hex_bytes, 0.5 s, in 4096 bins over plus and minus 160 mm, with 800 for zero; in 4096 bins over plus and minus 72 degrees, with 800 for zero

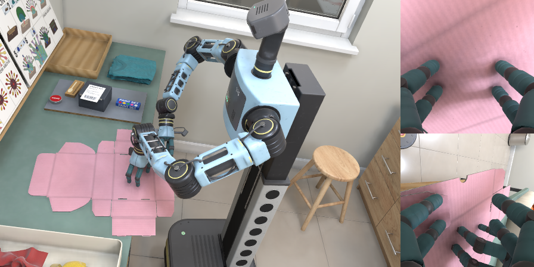R 55 1110 1122, 10 64 -76, 8 -77 -64, 57, tips 18 -37 131, 19 37 131, -19 37 131, -19 -37 131. L -39 1143 1053, 0 100 0, -36 0 -93, 65, tips 19 41 131, 19 -41 131, -19 -41 131, -19 41 131. Base. Camera 1960, 11 64 76, 98 -18 0

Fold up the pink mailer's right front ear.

8218336C88008008007B98008008008008008008008008008008008007F68078128008008006688008008008008008008007F4801800800800800800800
